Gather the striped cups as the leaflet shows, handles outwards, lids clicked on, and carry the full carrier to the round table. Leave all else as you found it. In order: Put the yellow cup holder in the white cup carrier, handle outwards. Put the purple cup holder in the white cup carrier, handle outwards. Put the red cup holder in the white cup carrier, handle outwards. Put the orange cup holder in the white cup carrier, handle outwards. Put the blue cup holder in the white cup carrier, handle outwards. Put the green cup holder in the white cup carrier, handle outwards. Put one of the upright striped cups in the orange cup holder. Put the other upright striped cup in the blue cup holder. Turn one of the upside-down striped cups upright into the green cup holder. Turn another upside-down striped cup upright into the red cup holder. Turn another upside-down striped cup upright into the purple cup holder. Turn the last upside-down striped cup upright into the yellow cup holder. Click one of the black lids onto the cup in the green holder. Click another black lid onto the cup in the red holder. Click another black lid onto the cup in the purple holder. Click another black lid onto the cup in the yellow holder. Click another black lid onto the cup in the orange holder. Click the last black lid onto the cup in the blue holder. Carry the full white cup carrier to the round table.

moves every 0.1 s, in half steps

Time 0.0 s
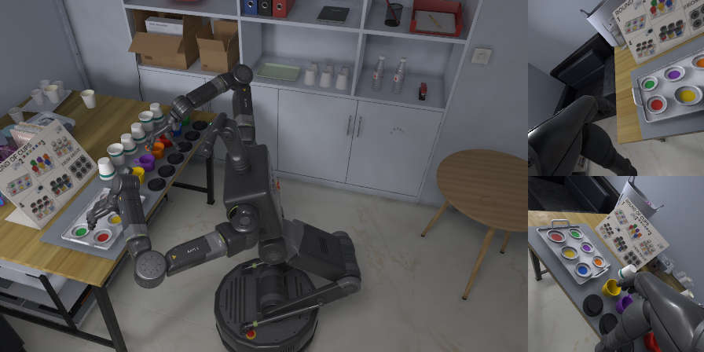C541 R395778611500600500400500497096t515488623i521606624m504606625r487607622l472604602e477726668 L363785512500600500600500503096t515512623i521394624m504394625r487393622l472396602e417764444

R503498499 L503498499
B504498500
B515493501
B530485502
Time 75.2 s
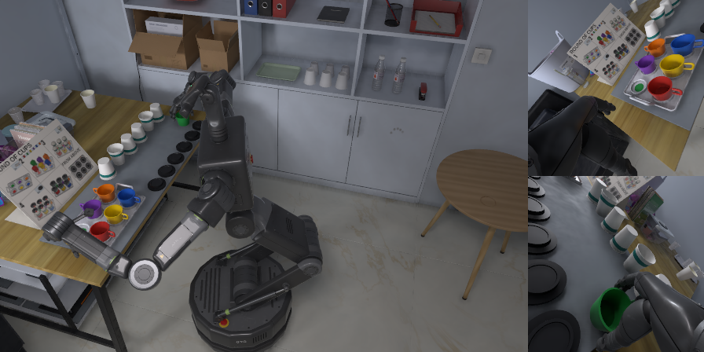C541 R390823741500600500408500461089t515495624i523599625m506598626r490540566l478539559e454748697 L331791490500600500568500427096t515512623i521394624m504394625r487393622l472396602e411773445

Rt500512500i500489500m500489500
Rt500512500i500489500m500489500
Rt500509500i500496500m500496499
Rt501524498i500489500m500489498r500500497l501501498
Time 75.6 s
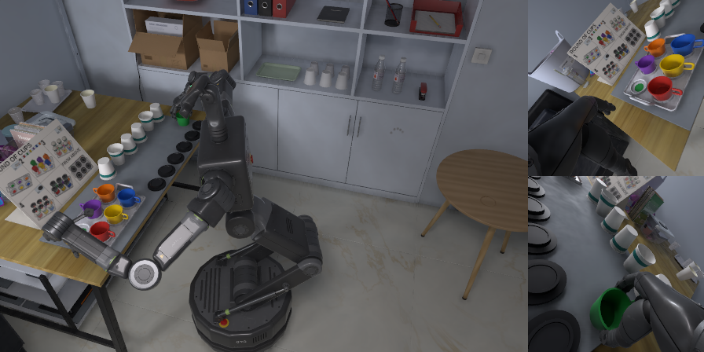C541 R390823741500600500408500461067t515507624i523589625m506589625r490540566l478539559e454748697 L331791490500600500568500427096t515512623i521394624m504394625r487393622l472396602e411773445

Rt502534495i499483499m500484497
R501488498t502530496r500500497l501500497
R501472498t502526496m500485498r500500497l500500498
R494460482t501519498i499489500m500489499l500500498
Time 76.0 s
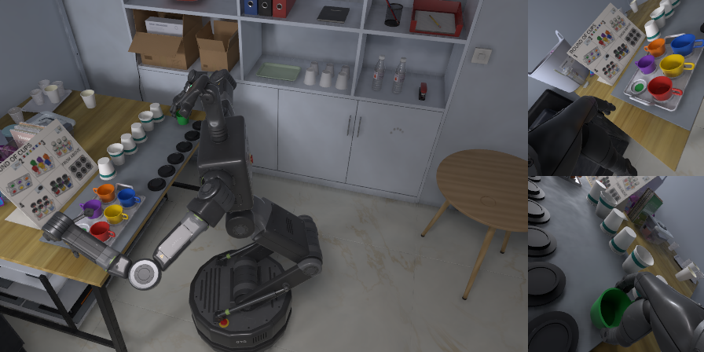C541 R390820741500600500408500461062t515510624i524586625m506586625r490540561l479540556e455747697 L331791490500600500568500427096t515512623i521394624m504394625r487393622l472396602e411773445

R484458454500500500500t500513499i500492500m500493500r500500497l500500498
R471462423t500509500i500495500m500495500l500501498
R464472403t500506500i500496500m500496500r500501497l500501498
R459480394500498500500t500505500i499497500m500497500l500501498
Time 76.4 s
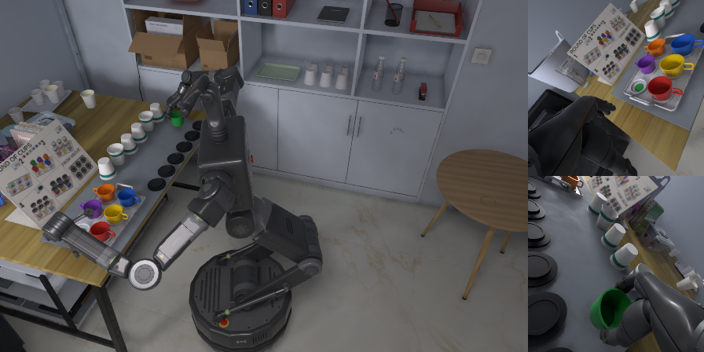C541 R384814726500600500408500461064t515507625i524586625m506586625r490541558l479541553e465743696 L331791490500600500568500427096t515512623i521394624m504394625r487393622l472396602e411773445

R458486392t500505500m500498500r499501499e522496498
R456486391t500507500m500497500
R457486394t500511500i500495500m500495499r500501500
R461488391500498500500t501513499i500494500m500494499r500501499
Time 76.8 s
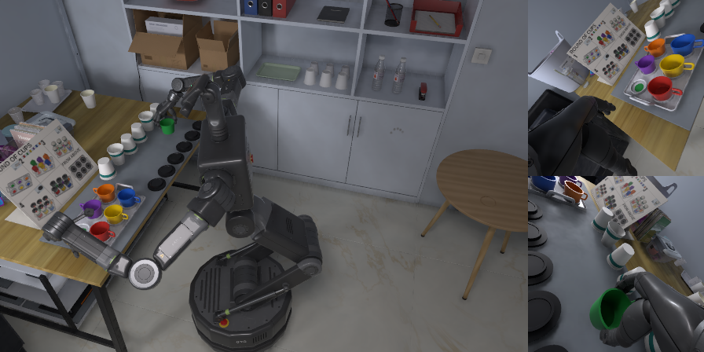C541 R375812704500600500408500460064t515507625i524587625m506587625r490542558l478541552e467742696 L331791490500600500568500427096t515512623i521394624m504394625r487393622l472396602e412772445

R459486390l500501499
R459486390r500501499
R458486392497498501500t500510500r500501499
R458486392t500508500i499496500m500496500
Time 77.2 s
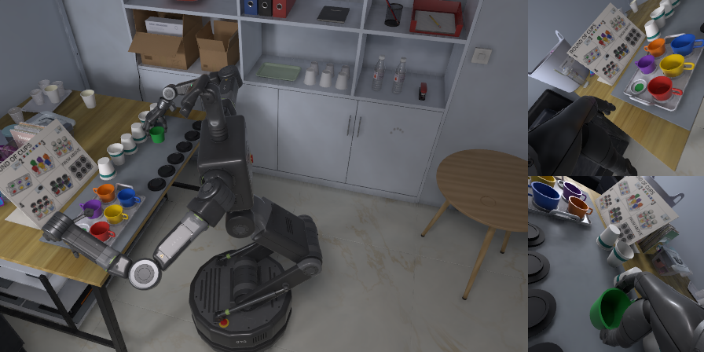C541 R367809682500600500409500459064t515507624i524586625m506586625r490543556l478542551e464742696 L331791490500600500568500427096t515512623i521394624m504394625r487393622l472396602e412772445

R458486392t500506500i500497500m500497500
R459486390500498500500t500505500m500498500r500499501l501499501
R459486390r500499502l501499502
R459486390t500506500m500497500r500499502
